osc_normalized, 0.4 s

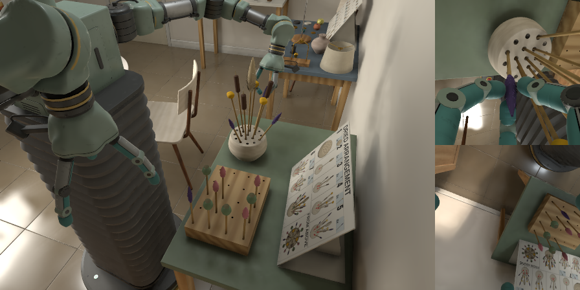R 432 -281 498, 0 0 -100, 0 100 0, 142, tips 0 -82 147, 71 41 147, -71 41 147. L 451 495 239, -7 -40 -91, 72 -66 23, 16, tips 0 20 146, 10 -6 145, -15 -8 145. Base. Camera 761 -485 862, -36 66 -66, 89 45 -4

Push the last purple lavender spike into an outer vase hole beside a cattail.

[0.000, 0.000, 0.000, 0.000, 0.000, 0.000, -1.00, 0.000, 0.000, 0.000, 0.000, 0.000, 0.000, 0.000, 0.000, 0.000, 0.113, 0.050, 0.426, 0.036, -0.043, -0.212, 0.66, 0.000, 0.000, 0.000, 0.035, -0.017, 0.003, -0.013, -0.011, 0.008, 0.000, 0.000, 0.000]
